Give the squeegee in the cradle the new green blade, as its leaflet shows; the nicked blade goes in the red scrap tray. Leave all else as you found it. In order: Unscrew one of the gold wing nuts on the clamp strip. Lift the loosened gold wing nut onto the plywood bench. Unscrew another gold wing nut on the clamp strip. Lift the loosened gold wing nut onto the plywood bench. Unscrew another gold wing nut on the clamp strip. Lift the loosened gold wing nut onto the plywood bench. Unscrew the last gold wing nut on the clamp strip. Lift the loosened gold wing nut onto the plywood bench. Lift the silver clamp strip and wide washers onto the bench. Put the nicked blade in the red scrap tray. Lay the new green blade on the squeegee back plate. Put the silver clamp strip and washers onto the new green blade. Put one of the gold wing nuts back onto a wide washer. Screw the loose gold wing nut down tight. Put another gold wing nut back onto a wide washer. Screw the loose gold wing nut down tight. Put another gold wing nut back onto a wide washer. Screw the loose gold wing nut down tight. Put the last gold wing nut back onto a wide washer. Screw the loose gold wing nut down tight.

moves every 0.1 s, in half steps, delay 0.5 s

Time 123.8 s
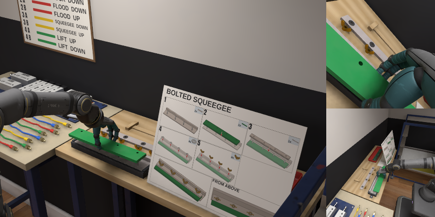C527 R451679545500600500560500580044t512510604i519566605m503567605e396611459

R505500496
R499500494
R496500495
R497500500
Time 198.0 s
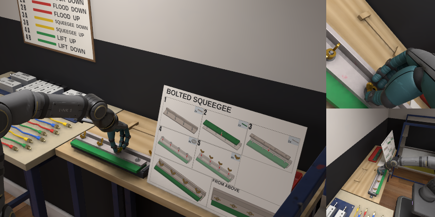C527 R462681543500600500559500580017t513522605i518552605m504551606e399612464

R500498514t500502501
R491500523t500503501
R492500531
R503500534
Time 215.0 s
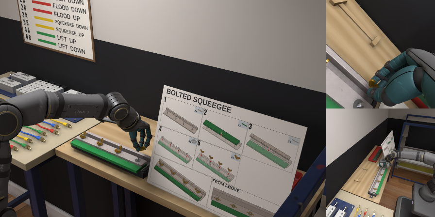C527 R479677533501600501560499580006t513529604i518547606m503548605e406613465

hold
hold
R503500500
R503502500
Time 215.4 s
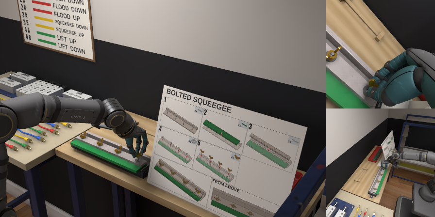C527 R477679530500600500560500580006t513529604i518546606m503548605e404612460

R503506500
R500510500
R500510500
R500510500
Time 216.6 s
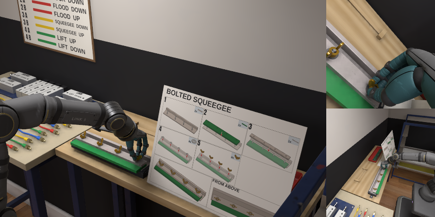C527 R477682530500600500560500580006t513528604i517547606m504547605e405612461

R502502501t500501500i500499500m500499500
R505500503t500499500i500501500m500501500
R507500505500498500500t500499500i500502500
R508498506t500498500i499503500m500503500
R509498509t500499500i499503500m500503500
R509498509t500496499i500507500m500506500
R509498509t499491499i500512500m500511500
R509496509t499486498i500516500m500515500
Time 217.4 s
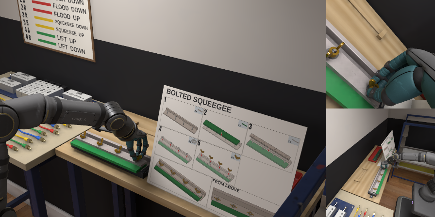C527 R477682530500600500560500580007t513527605i518547606m504548605e405612461

R509496509t499480498i500518500m500518500
R510496507t499485499e498504516
R508498506t500496500e498504516
R506498509t500503501e499504512
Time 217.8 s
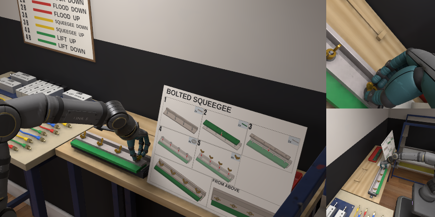C527 R478681531500600500559500581017t514521605i517551605m504551605e405613463

R498498516
R491498523
R494500530
R504500532t500501500
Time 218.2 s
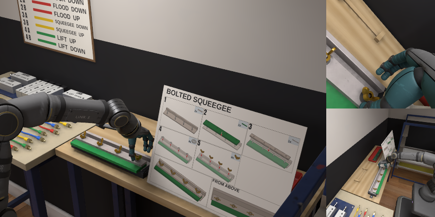C527 R480681533500600500559500580055t513503604i517570606m504570605e406613465

R516500529
R525500523
R532500510t501506500
R534500497t500507500
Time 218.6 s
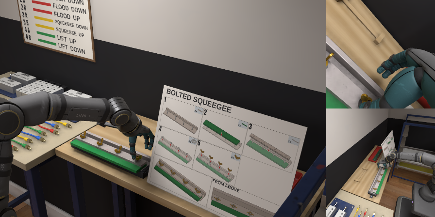C527 R479681536500600500559500580055t513505604i517572606m504573605e406614467

R530500485t499507500
R523500477t498506500
R512500469
R502500467t497501500
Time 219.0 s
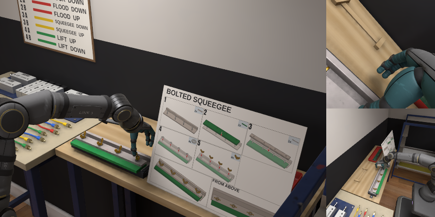C527 R481681540500600500559500581058t513502604i517572606m504573605e407616471

R489500467t496498500
R481500472t496496500
R472500480t497494500
R470502491t498493500
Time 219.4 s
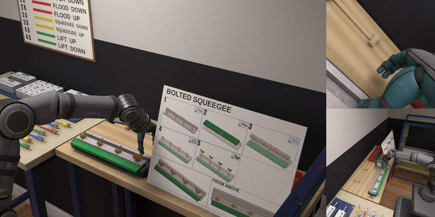C527 R486681539500600500559500580051t515509604i517572606m504573605e410618473

R468502504t500492500
R472500515t502492500
R481498523
R488498531t504495501
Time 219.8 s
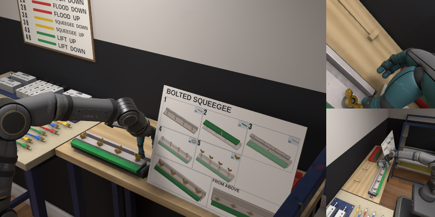C527 R485681534500600500559500580047t512513604i517572606m504573605e408615468

R498500533t505498501
R510500534t506500501
R522500528t507503501
R529500521t506506500
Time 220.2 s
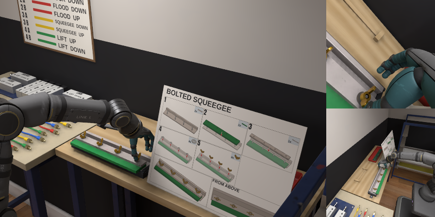C527 R479681534500600500559500581054t508506604i517572606m504573605e406614465

R532500510t504508500
R534500500t502510500
R529500486t499509500
R523498477t497508500
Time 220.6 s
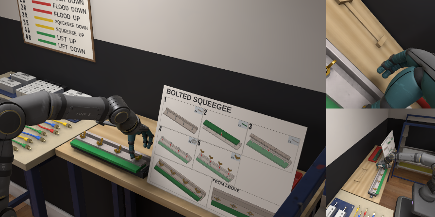C527 R479681538500600500559500581061t510499604i517572606m504573605e406615468

R512500469t495505500
R503500465t494502500
R492500467t494499500
R481500472t495497500
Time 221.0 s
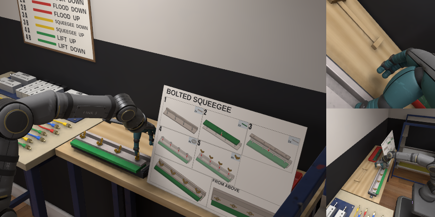C527 R484681541500600500559500580057t518503604i517572606m504573605e409617473

R474500481t496495500
R473500493t497493500
R497502508t499492500
R520500520t501492500
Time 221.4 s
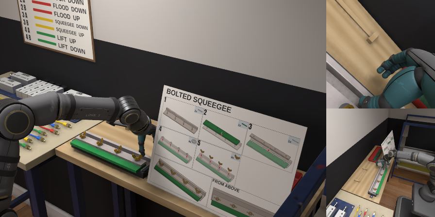C527 R486681536500600500560500580048t516512604i517572606m504573605e410616470

R526500519t502493500
Rt502498500
Rt502501500
hold
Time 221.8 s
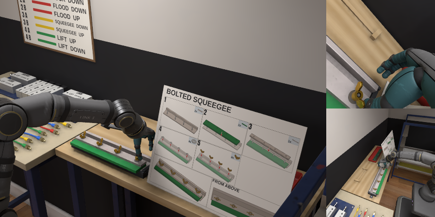C527 R483681532500600500559500580048t510512604i517572606m504573605e407614466

Rt501502500
hold
R491500491
R481500482
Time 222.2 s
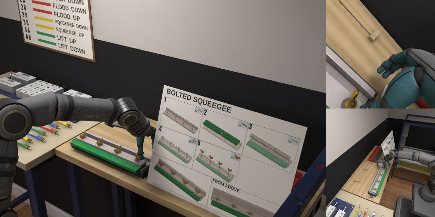C527 R485681535500600500559500581056t511504604i517572606m504573605e409616469

R472500485
R467500494
R471500509
R476500520t503497500
R488500531
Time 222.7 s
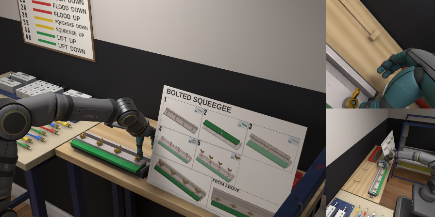C527 R485681534500600500559500580054t512506604i517572606m504573605e409616469

R497500535t505498501
R510500534t506500501
R521500530500502500500t506503501
R529500521t505506500e511516533
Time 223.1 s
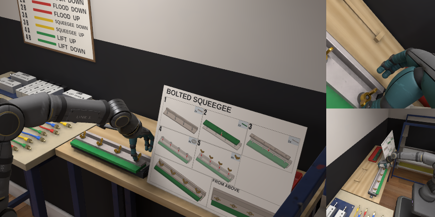C527 R479681534500600500559500581052t510508604i517572606m504573605e406614465

R532500510t503507500e513514526
R532500496t500508500e513510516
R530500485t498507500
R523500475t496505500
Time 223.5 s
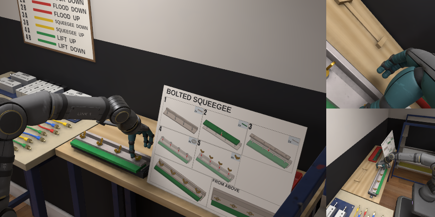C527 R480681540500600500559500580060t513500604i517572606m504573605e407616470

R514500470t495503500
R502500467t494500500
R492500467t494498500
R481500472t495496500
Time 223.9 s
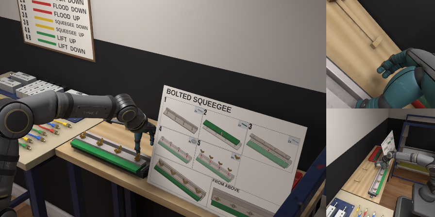C527 R484681541500600500560500580054t518506604i517572606m504573605e409617473

R472500480t497495500
R469500492t498493500
R468500504t500493500
R472500515t502493500
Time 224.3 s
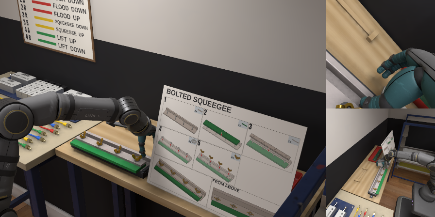C527 R486681535500600500560500580048t514512604i517572606m504573605e410617471

R479500522t503494500
R489500529t504495500
R498500533t506497500
R510500534t507499500
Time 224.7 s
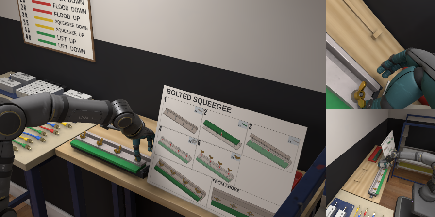C527 R482681532500600500560500580050t509510604i517572606m504573605e407614466

R521500530t507502501
R529500521t506504501
R532500510t504506501
R534500497t501509500
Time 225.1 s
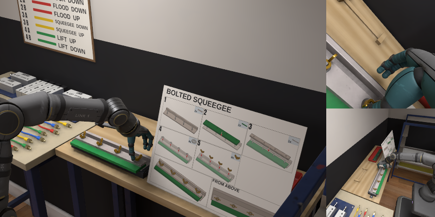C527 R478681536500600500560500580058t508502604i517572606m504573605e406614466

R531500488t499509500
R523500477t496509500
R514500470t495506500
R503500465t494503500
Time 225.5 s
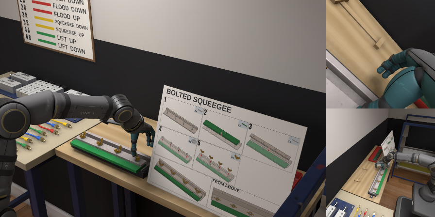C527 R482681541500600500560500580061t516499604i517572606m504573605e408616471

R492500467t494500500
R481500472t495497500
R472500480t496495500
R467500491t497494500
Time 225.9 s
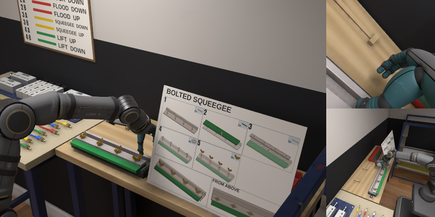C527 R486681538500600500560500580051t518509604i517572606m504573605e410617472

R467502501t499492500
R474500513t501492500
R480500520t503493500
R493500520t504494500
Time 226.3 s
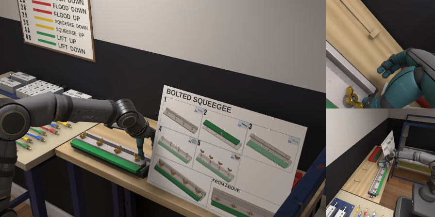C527 R485681533500600500560500580047t512513604i517572606m504573605e409615468

R504500512t506496500
R507498507t507499500
hold
Rt506503500
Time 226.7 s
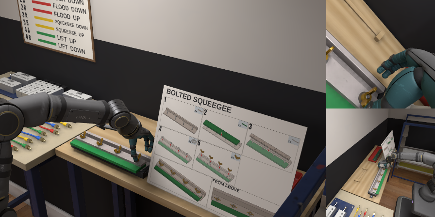C527 R479682533500600500560500580053t508507604i517572606m504573605e406613465

Rt505504501
Rt505504501
Rt505504501
R501500506t505505500
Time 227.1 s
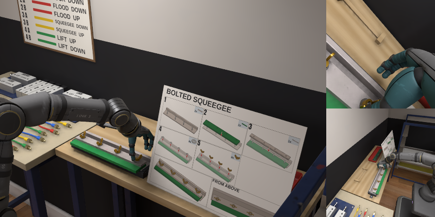C527 R479682535500600500560500580059t510501604i517572606m504573605e406614466

R500500510
R501500513t504505500
R503500517t503505500
R506498516
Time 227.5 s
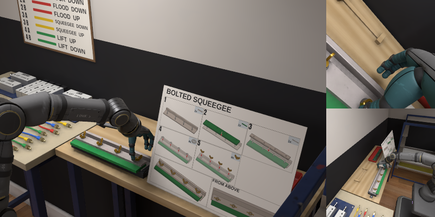C527 R479682535500600500560500580057t512503604i517572606m504573605e406614466

R510498514t502506500
R512500511
R513500509t500507500
R514500508
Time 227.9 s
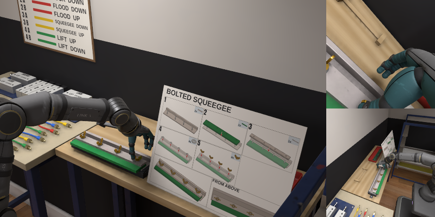C527 R479682537500600500560500580056t514504604i517572606m504573605e407614467

R515498506t499507500
R518498503t498507500
R517498500t497506500
R518498496t496506500
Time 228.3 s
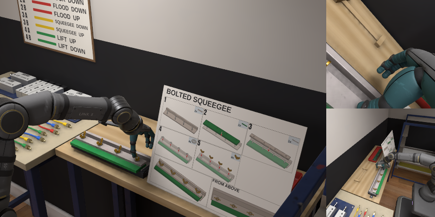C527 R480682539500600500560500580055t516505604i517572606m504573605e407615469

R516498494t495505500
R517500490t494505500
R515500489t493504500
R515500486t492504500
